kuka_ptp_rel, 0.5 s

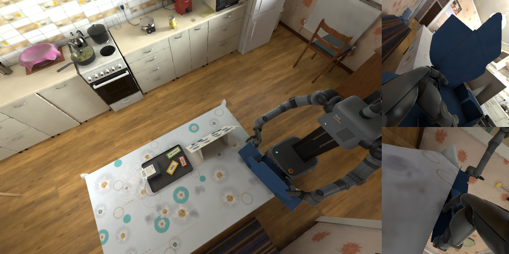R joints -5 31 -2 101 108 -41 -165, 589 -230 33, 98 16 -11, -16 99 -1, 43, tips 17 6 124, 27 86 125, 6 44 75, -13 40 67. L joints 2 21 -3 100 89 -48 24, 571 127 75, 2 -99 -11, -99 -4 13, 52, tips 16 2 121, 27 -89 125, 6 -44 75, -13 -40 67. Torso joints 595. Base. Camera 1182 35 1403, -13 -43 -89, -90 42 -7

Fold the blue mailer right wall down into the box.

R: PTP_REL {A1 -0.13, A2 -0.01, A3 0.05, A4 0.06, A5 0.02, A6 -0.04, A7 -0.04}
R: GRIP(43.2)
L: PTP_REL {A1 0.08, A2 -0.01, A3 0.00, A4 -0.12, A5 0.01, A6 -0.01, A7 -0.02}
L: GRIP(46.7)
L: SET_thumb({thumb_x 1.7, thumb_y -5.3, thumb_z 1.5})
